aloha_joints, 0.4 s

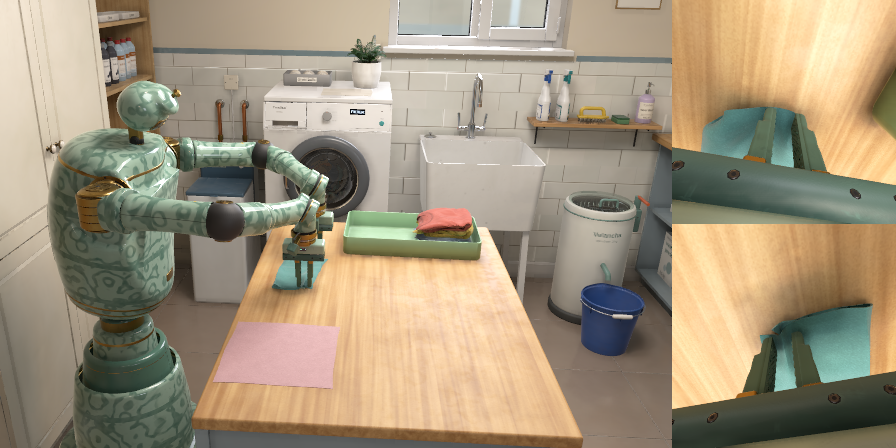R joints 102 17 -102 80 121 -94 2, 552 -69 15, 0 0 -100, -100 2 0, 18. L joints 97 28 -94 84 118 -100 -5, 563 141 18, 0 -1 -100, 100 -3 1, 19. Torso joints 259. Base. Camera 703 -1603 778, -4 93 -36, 100 5 1
[1.697, 0.495, -1.633, 1.461, 2.068, -1.753, -0.087, 0.17, 1.789, 0.302, -1.784, 1.402, 2.118, -1.636, 0.029, 0.16, 0.259, 0.000, 0.000, 0.000]

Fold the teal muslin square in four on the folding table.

[1.695, 0.481, -1.629, 1.429, 2.070, -1.756, -0.105, 0.17, 1.781, 0.289, -1.783, 1.368, 2.118, -1.640, 0.012, 0.16, 0.258, 0.000, 0.000, 0.000]
